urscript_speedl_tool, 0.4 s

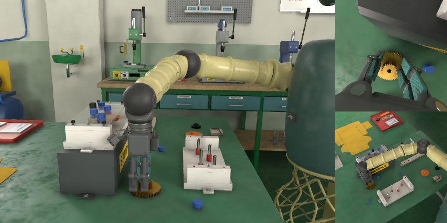R -70 389 748, 0 100 0, 4 0 100, 48. Base. Camera 1271, 0 25 97, 100 -2 0

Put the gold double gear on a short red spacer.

speedl(in_tool([0.000, 0.000, -0.012, 0.00, 0.00, 0.00]), a=5)
rq_move(198)
set_base([0.000, 0.000, 0.000])
